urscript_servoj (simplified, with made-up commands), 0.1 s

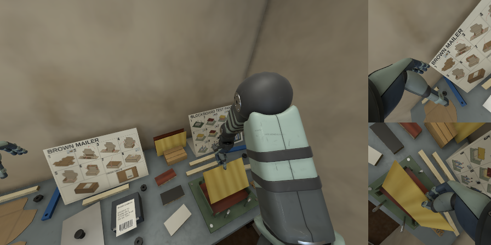R joints 142 4 -27 112 -14 -35 -18, 379 -340 187, -67 -2 -75, 75 1 -67, 0, tips 13 35 105, 19 46 105, 6 45 105, -8 35 47. L joints 146 48 35 77 52 -20 -60, 582 406 358, 0 0 -100, -100 0 0, 81, tips 13 10 103, 18 -89 104, 3 -89 105, -11 -90 102. Torso joints 819. Base. Head -22 37. Camera 135 -32 717, 74 -30 -60, -38 -93 0
right: servoj([2.4710, 0.0686, -0.4647, 1.9528, -0.2359, -0.6088, -0.3057])
right: rq_move(255)
right: set_thumb([0.013, 0.035, 0.105])
right: set_index([0.019, 0.046, 0.105])
right: set_middle([0.006, 0.045, 0.105])
right: set_ring([-0.008, 0.035, 0.047])
left: servoj([2.5412, 0.8335, 0.6157, 1.3475, 0.9096, -0.3575, -1.0395])
left: rq_move(0)
left: set_thumb([0.013, 0.010, 0.103])
left: set_index([0.018, -0.089, 0.104])
left: set_middle([0.003, -0.089, 0.105])
left: set_ring([-0.011, -0.090, 0.102])
set_torso([0.819])
set_base([0.000, 0.000, 0.0000])
set_head([-0.3875, 0.6465])

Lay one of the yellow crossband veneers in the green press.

right: servoj([2.4702, 0.0678, -0.4635, 1.9528, -0.2357, -0.6090, -0.3046])
right: rq_move(254)
right: set_thumb([0.013, 0.051, 0.098])
right: set_index([0.018, 0.040, 0.103])
right: set_middle([0.004, 0.038, 0.102])
right: set_ring([-0.008, 0.036, 0.047])
